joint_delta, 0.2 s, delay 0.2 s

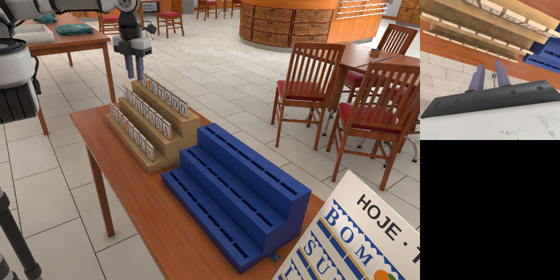R joints -90 110 75 120 66 93 116, 590 170 275, 0 1 -100, 52 -85 -1, 26. Torso joints 660. Base. Camera 269 -709 592, 49 69 -52, 82 -57 2

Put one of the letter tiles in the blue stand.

R511489550566536440259500
